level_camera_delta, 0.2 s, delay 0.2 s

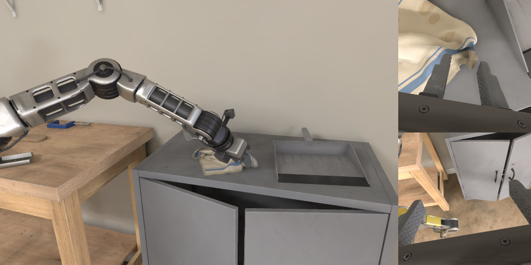R -317 71 267, 27 56 78, 95 -5 -30, 110. L 118 366 807, 50 71 51, 71 0 -70, 35. Camera 1306, -1 32 95, 100 3 0

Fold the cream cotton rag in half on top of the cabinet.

L461450510500493500503
